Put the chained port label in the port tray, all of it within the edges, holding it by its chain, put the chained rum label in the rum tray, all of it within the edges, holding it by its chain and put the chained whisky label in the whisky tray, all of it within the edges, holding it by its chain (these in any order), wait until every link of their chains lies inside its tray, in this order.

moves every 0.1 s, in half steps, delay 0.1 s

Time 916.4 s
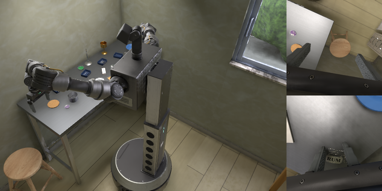C543 R510846780501600500472500596040e513752719 L345776519500600500455500411110e385685476

hold
hold
R500504500500500500460
hold
hold
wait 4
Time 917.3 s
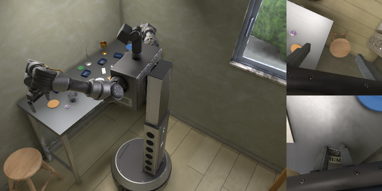C543 R510846780500600500472500596019e513753719 L345776519500600500455500411110e385685476

hold
hold
hold
hold
hold
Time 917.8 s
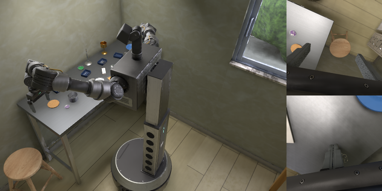C543 R510846780500600500472500596000e513753719 L345776519500600500455500411110e385685476

hold
hold
hold
hold
R500498502
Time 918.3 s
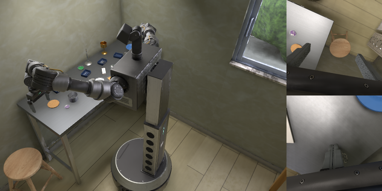C543 R510846780500600500472500596000e513753719 L345776519500600500455500411110e385685476

R500490502
R506476501
R512462499
R516450496
R522444497
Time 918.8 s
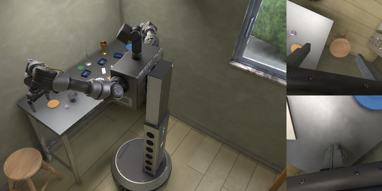C543 R511842780500600500472500596000e516748719 L345776519500600500455500411110e385685476

R522436499
R518430498
R510422498
R503416497
R500416498
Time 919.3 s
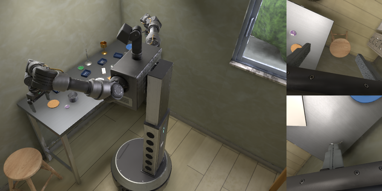C543 R516824780500600501472499596000e524737720 L345776519500600500455500411110e385685476

R500426498
R500442500
R498462500
R500480500
R500492500
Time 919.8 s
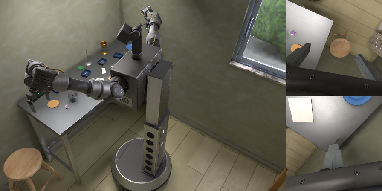C543 R515806780500600500472500596000e524728720 L345776519500600500455500411110e385685476

hold
hold
hold
hold
hold
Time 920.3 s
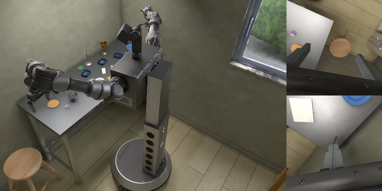C543 R516806780500600500472500596000e524728720 L345776519500600500455500411110e385685476

hold
hold
hold
hold
hold
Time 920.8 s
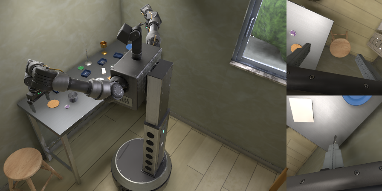C543 R516806780500600500472500596000e524728720 L345776519500600500455500411110e385685476

hold
hold
hold
hold
hold
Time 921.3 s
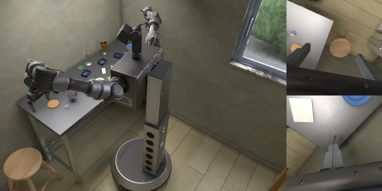C543 R516806780500600500472500596000e524728720 L345776519500600500455500411110e385685476

hold
hold
hold
hold
hold
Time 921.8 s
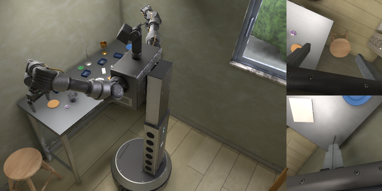C543 R516806780500600500472500596000e524728720 L345776519500600500455500411110e385685476

hold
hold
hold
hold
hold
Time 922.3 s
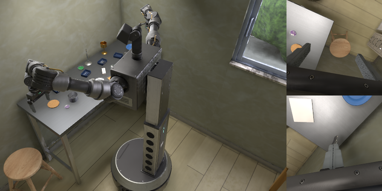C543 R516806780500600500472500596000e524728720 L345776519500600500455500411110e385685476

hold
hold
hold
hold
hold
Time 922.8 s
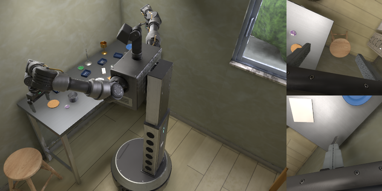C543 R516806780500600500472500596000e524728720 L345776519500600500455500411110e385685476

hold
hold
hold
hold
hold
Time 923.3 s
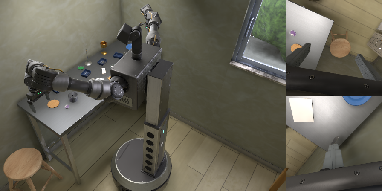C543 R516806780500600500472500596000e524728720 L345776519500600500455500411110e385685476

hold
hold
hold
hold
hold
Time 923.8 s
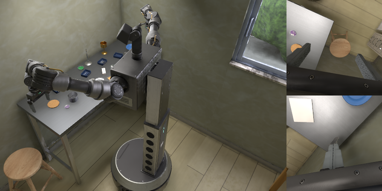C543 R516806780500600500472500596000e524728720 L345776519500600500455500411110e385685476

hold
hold
hold
hold
hold
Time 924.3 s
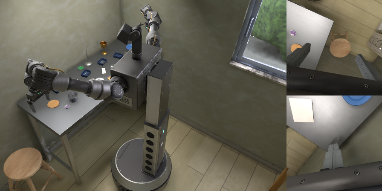C543 R516806780500600500472500596000e524728720 L345776519500600500455500411110e385685476

hold
hold
hold
hold
hold
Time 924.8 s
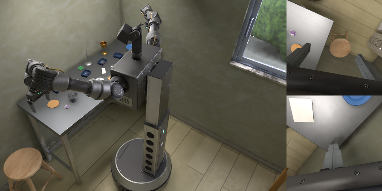C543 R516806780500600500472500596000e524728720 L345776519500600500455500411110e385685476

hold
hold
hold
hold
hold
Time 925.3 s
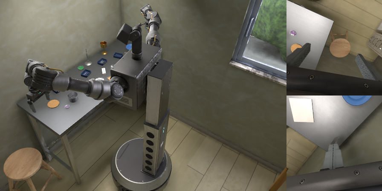C543 R516806780500600500472500596000e524728720 L345776519500600500455500411110e385685476

hold
hold
hold
hold
hold
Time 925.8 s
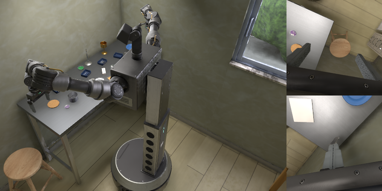C543 R516806780500600500472500596000e524728720 L345776519500600500455500411110e385685476

hold
hold
hold
hold
hold
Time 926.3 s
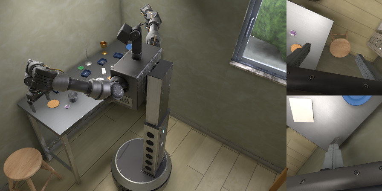C543 R516806780500600500472500596000e524728720 L345776519500600500455500411110e385685476

hold
hold
hold
hold
hold
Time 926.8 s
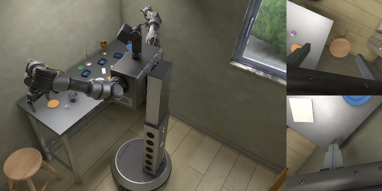C543 R516806780500600500472500596000e524728720 L345776519500600500455500411110e385685476

hold
hold
hold
hold
hold
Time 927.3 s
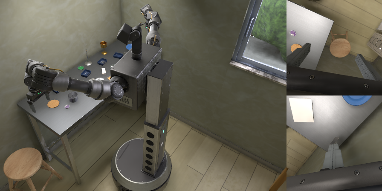C543 R516806780500600500472500596000e524728720 L345776519500600500455500411110e385685476

hold
hold
hold
hold
hold
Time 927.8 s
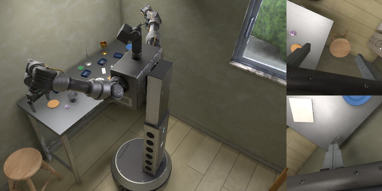C543 R516806780500600500472500596000e524728720 L345776519500600500455500411110e385685476

hold
hold
hold
hold
hold
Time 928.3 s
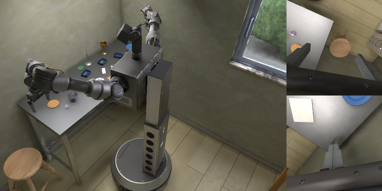C543 R516806780500600500472500596000e524728720 L345776519500600500455500411110e385685476

hold
R493498496
R483498490
R467498483
R451498476500502502500
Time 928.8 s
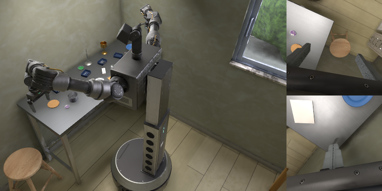C543 R513806778501600500472500596000e526727719 L345776519500600500455500411110e385685476

R433496466
R418496457498502500500
R407496452498502500500
R400496451500504500500
R398494450
